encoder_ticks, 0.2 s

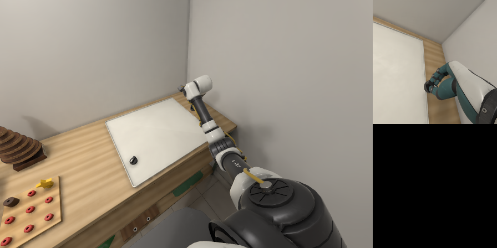R joints 41 30 83 13 -87 21, 584 -479 137, 0 0 -100, 88 -48 0, 6, tips 16 36 124, 23 58 125, 6 56 125, -10 42 56, -22 41 51. Torso joints 308. Base. Head -36 41. Camera 91 -54 611, 57 -43 -70, -58 -81 4
2514,2386,2992,2191,1059,2286,6,16,36,124,23,58,125,6,56,125,-10,42,56,-22,41,51,308,0,0,2048,1644,2519

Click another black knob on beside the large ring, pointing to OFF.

2506,2425,3020,2302,1062,2188,0,18,63,112,21,43,119,6,42,118,-10,42,57,-21,41,52,308,0,0,2048,1644,2519
